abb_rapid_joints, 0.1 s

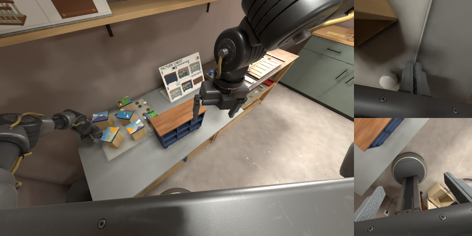R joints 131 24 -102 136 -66 29 -155, 359 -145 478, 0 0 -100, 0 -100 0, 110. L joints 68 39 -122 51 -42 12 -35, 529 494 16, 1 -1 -100, -53 85 -1, 3. Torso joints 909. Base. Camera 124 -6 796, 59 -5 -81, -8 -100 0
T_ROB_R: MoveAbsJ [130.5,23.6,-101.8,136.0,-65.6,28.9,-155.1], vmax, fine, tool0;
T_ROB_R: g_MoveTo 110.0;
T_ROB_L: MoveAbsJ [67.8,39.1,-122.4,50.9,-41.6,12.4,-35.3], vmax, fine, tool0;
T_ROB_L: g_MoveTo 2.7;
Set_torso [909.1];
Set_base [0.0,0.0,0.0];

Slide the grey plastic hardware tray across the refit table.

T_ROB_R: MoveAbsJ [130.6,23.5,-101.8,136.0,-65.6,28.9,-155.0], vmax, fine, tool0;
T_ROB_L: MoveAbsJ [67.6,41.9,-122.8,51.9,-40.8,12.6,-36.6], vmax, fine, tool0;
T_ROB_L: g_MoveTo 0.0;
